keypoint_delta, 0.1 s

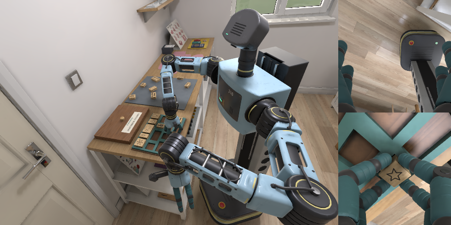R -64 744 698, 0 100 0, 91 0 42, 7, tips 19 -11 131, 19 12 131, -19 14 130, -19 -13 131. L -33 596 295, 0 100 0, -22 0 98, 112, tips 19 66 131, 19 -66 131, -19 -66 131, -19 66 131. Base. Camera 777, -8 64 77, 99 12 0

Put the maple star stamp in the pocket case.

R500500500482500491518500508t500486500i500513500m500513500r500487500 L500500500 B500500500
